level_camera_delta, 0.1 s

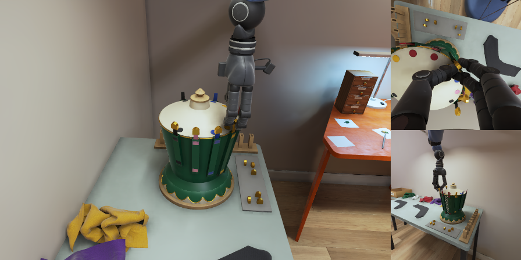R 107 331 595, -1 100 -2, 8 -2 -100, 0, tips 0 -6 173, 15 12 179, -15 -2 173. Base. Camera 619, 1 52 85, 100 -3 0

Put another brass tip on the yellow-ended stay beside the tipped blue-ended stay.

R500502500498499502500t500526485i500463477m500484490 B500500500
